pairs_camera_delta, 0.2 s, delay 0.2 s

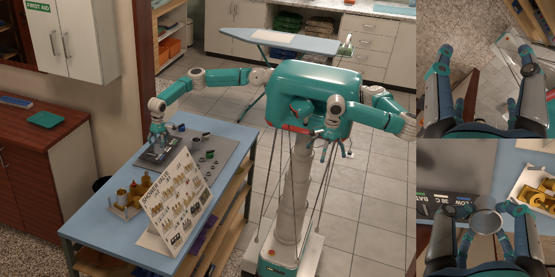R -250 20 2060, -3 83 55, -87 25 -42, 48, tips 0 -30 123, 31 0 123, 0 31 123, -30 0 123. L 486 51 1676, -2 83 55, -91 -24 33, 126, tips 0 73 123, 73 0 123, 0 -73 123, -73 0 123. Base. Camera 1348, 2 -83 -55

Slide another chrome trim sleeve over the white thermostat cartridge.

R: position x=+0 y=+0 z=+0 rotation rx=+0.0 ry=+0.0 rz=+0.1 grip=-15 thumb thumb_x=+0 thumb_y=+14 thumb_z=-5 index index_x=-22 index_y=+0 index_z=-9 middle middle_x=+0 middle_y=-22 middle_z=-9 ring ring_x=+22 ring_y=+0 ring_z=-8 | L: ring ring_x=+0 ring_y=+0 ring_z=+0 | base forward=+51 left=+0 turn_left=+0.0
